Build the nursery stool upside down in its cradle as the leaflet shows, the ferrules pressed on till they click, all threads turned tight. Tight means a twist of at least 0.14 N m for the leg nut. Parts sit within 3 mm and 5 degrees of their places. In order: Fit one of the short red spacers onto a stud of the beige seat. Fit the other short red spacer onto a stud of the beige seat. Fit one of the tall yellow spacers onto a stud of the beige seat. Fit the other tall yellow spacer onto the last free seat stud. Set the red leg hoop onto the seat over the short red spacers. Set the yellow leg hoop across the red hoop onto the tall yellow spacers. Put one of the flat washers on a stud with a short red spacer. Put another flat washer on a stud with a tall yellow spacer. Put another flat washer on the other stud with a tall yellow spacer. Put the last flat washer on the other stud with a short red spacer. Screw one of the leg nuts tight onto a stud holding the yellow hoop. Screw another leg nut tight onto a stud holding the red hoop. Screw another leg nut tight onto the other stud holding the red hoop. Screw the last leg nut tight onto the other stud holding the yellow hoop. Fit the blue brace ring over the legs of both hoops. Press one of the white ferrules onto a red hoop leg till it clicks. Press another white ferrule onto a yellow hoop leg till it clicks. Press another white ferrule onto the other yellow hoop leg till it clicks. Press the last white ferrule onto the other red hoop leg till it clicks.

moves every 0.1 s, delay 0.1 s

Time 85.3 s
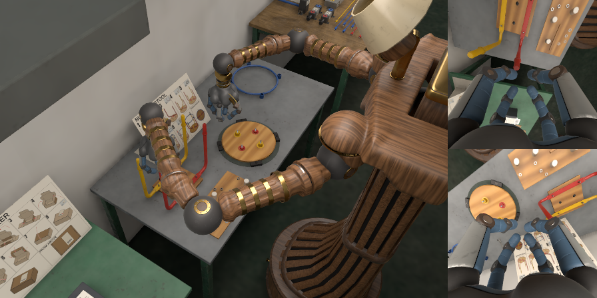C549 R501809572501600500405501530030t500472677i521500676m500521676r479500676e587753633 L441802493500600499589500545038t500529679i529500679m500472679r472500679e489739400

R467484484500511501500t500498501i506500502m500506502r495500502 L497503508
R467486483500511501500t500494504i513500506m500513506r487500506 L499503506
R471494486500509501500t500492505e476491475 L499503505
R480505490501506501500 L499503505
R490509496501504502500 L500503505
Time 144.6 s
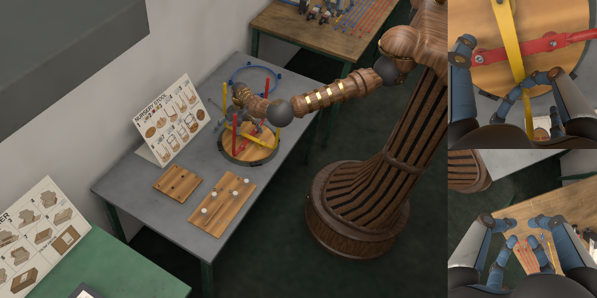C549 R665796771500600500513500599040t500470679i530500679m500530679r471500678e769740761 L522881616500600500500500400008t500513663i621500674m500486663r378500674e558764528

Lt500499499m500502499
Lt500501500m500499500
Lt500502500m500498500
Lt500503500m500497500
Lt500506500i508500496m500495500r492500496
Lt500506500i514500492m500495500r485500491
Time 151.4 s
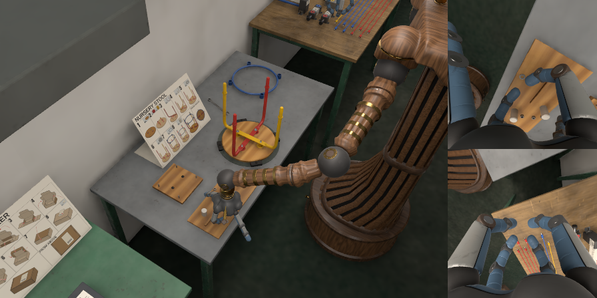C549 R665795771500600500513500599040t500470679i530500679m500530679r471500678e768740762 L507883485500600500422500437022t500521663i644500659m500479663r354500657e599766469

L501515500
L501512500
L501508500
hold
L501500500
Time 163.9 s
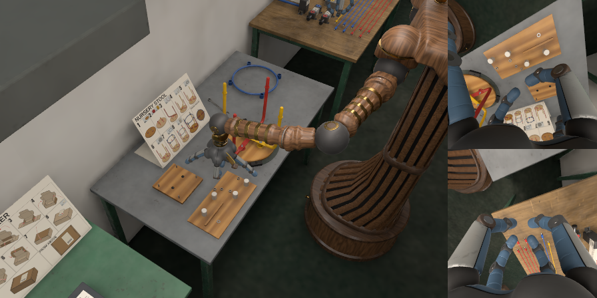C549 R665795771500600500513500599040t500470679i530500679m500530679r471500678e768739762 L500835511501600501477501403022t500521663i646500657m500479663r355500658e591735470

L498542472499497501500e501525501
L499543473499498501500e502527502
L499544474500498501500e500527504
L499544474500498501500
L499544475
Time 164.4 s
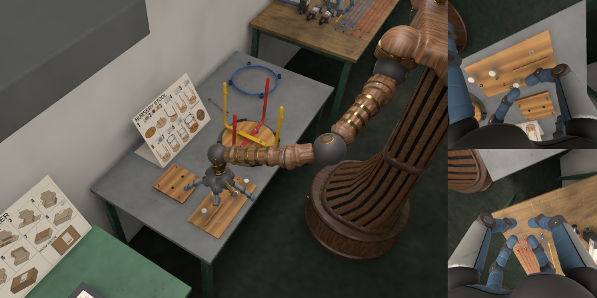C549 R665795771500600500513500599040t500470679i530500679m500530679r471500678e768740762 L498860495501600501482501402022t500521663i646500657m500479663r355500658e592750470

L499543476499499501500
L500539481499498501500e496523511
L501531487
L500519494
L501507498
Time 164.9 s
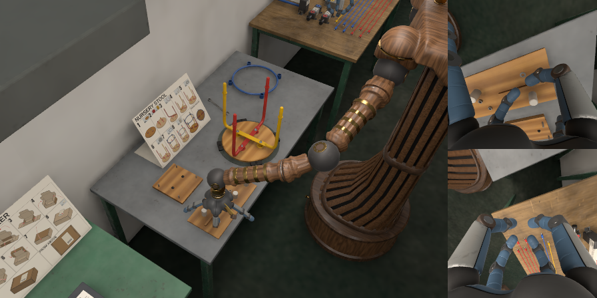C549 R665795771500600500513500599040t500470679i530500679m500530679r471500678e768740762 L498881484501600501484501401022t500521663i646500657m500479663r355500658e591764475

hold
L501498500
hold
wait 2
L501498501
hold
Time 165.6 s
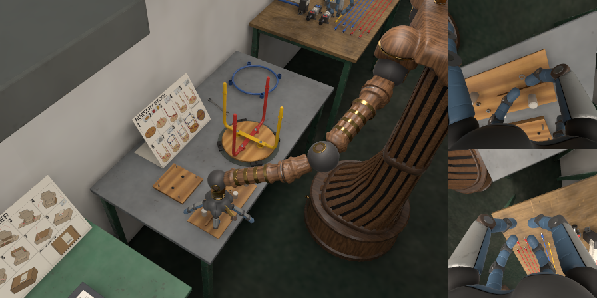C549 R665795771500600500513500599040t500470679i530500679m500530679r471500678e768740762 L498882484501600500484500401022t500521663i646500657m500479663r355500658e591766476

hold
hold
L501506501
L501513501
L501516500
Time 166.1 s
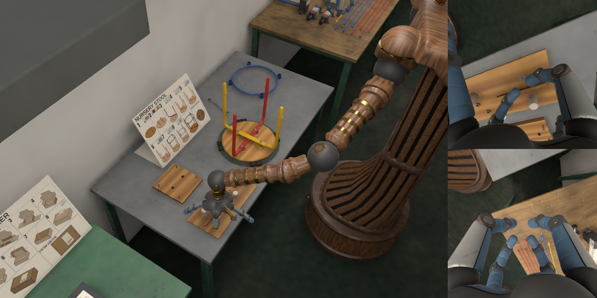C549 R665795771500600500513500599040t500470679i530500679m500530679r471500678e768740762 L498884485501600500484501401022t500521663i646500657m500479663r355500658e591766476

L501515499
L502512500
L501508501
L501503500
hold
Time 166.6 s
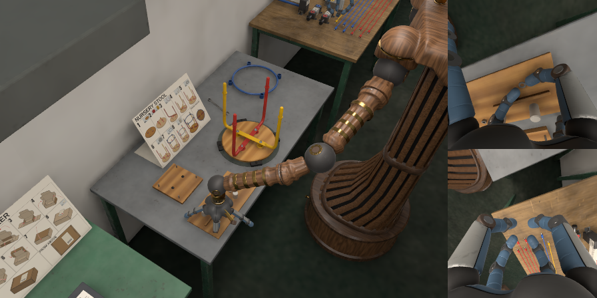C549 R665795771500600500513500599040t500470679i530500679m500530679r471500678e768740762 L498891485501600500484501401022t500521662i646500657m500479663r355500658e590772479

hold
Lt500500501
Lt500498501m500502501
Lt500496500m500505500
Lt500495500
Lt500495500m500505500
Lt500496500m500505500
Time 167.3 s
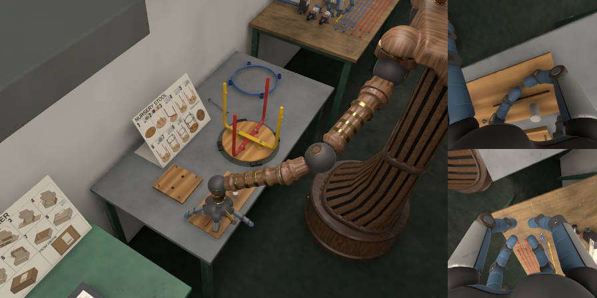C549 R665796771500600500513500599040t500470679i530500679m500530679r471500678e768740762 L498891485501600500484500401013t500516662i646500657m500484662r355500658e590772479

Lt500496500
Lt500501500m501500500
Lt500498498i498500502m500503497r502500502
L501500500t500497497i494500506m500505496r507500506
L501494500t500497498i492500506r508500506
L501486501i492500506r508500506e501488495
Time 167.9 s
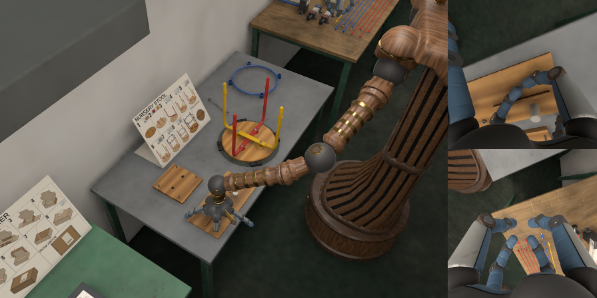C549 R665796771500600500513500599040t500470679i530500679m500530679r471500678e768740762 L498891485501600500484500401008t500514662i644500659m500486662r357500660e590772479

L502474503500499501500i492500506r508500506
L505464506500498500500i492500505r508500505
L509457511500497500500i492500505r508500505
L511452517500496500500i492500505r508500505e509469483
L512450520501495499500i493500504r507500504e507467486
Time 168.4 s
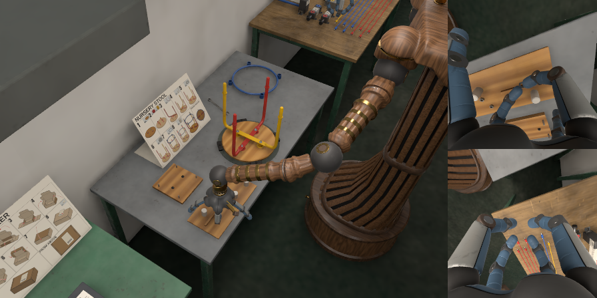C549 R665795771500600500513500599040t500470679i530500679m500530679r471500678e768740762 L499876488500600500487500401008t500514662i630500669m500486662r370500669e593762472

L513450521501494499500i493500504r507500504e507469488
L513451522501494499500e506471490
L514451522501495499500e505470492
L514451522501495499500e504470494
L514451522501494499500e505471495
